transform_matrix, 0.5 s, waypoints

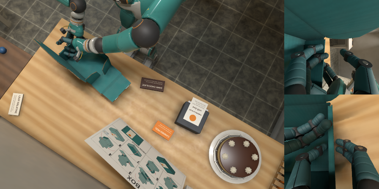R 446 -100 26, 61 9 -79, -13 -97 -21, 21, tips 0 -20 145, 12 18 147, -12 18 146. L 483 -111 97, 38 -82 -42, -6 -48 88, 36, tips 0 31 146, 12 -29 147, -12 -15 142. Base. Camera 636 466 1105, -17 -13 -98, -57 82 -1
right matrix: 0.780 -0.129 0.613 0.446 -0.229 -0.970 0.087 -0.100 0.583 -0.208 -0.785 0.026; gripper: 0.021; thumb: 0.000 -0.020 0.145; index: 0.012 0.018 0.147; middle: -0.012 0.018 0.146
left matrix: 0.923 -0.057 0.381 0.483 0.310 -0.477 -0.823 -0.111 0.228 0.877 -0.422 0.097; gripper: 0.036; thumb: 0.000 0.031 0.146; index: 0.012 -0.029 0.147; middle: -0.012 -0.015 0.142
base: 0.000 0.000 0.000

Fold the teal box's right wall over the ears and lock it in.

right matrix: 0.780 -0.128 0.612 0.448 -0.230 -0.969 0.090 -0.100 0.582 -0.212 -0.785 0.027; gripper: 0.024; thumb: 0.000 -0.022 0.145; index: 0.012 0.021 0.147; middle: -0.012 0.021 0.146
left matrix: 0.928 -0.053 0.368 0.482 0.295 -0.497 -0.816 -0.105 0.226 0.866 -0.446 0.082; gripper: 0.065; index: 0.012 -0.030 0.147; middle: -0.012 -0.074 0.142
